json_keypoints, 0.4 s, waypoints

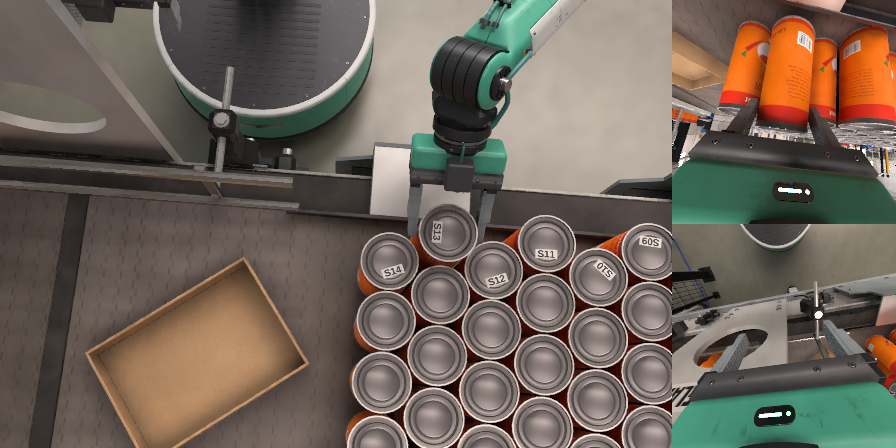R 501 -29 268, 0 0 -100, 0 100 0, 110. L 704 386 159, 72 0 -69, 0 100 0, 74. Camera 901 261 1074, -20 -2 -98, -8 100 0
{"right": {"points": [501.6, -28.7, 387.8, 501.2, -94.0, 268.0, 501.1, 36.0, 267.6]}, "left": {"points": [617.6, 385.8, 241.9, 704.2, 433.4, 159.0, 704.3, 338.9, 158.7]}}

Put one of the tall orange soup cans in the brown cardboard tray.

{"right": {"points": [499.7, -30.0, 388.5, 499.6, -95.1, 268.5, 499.5, 34.9, 268.4]}, "left": {"points": [617.4, 373.8, 405.6, 707.1, 411.8, 323.8, 703.2, 327.4, 324.0]}}
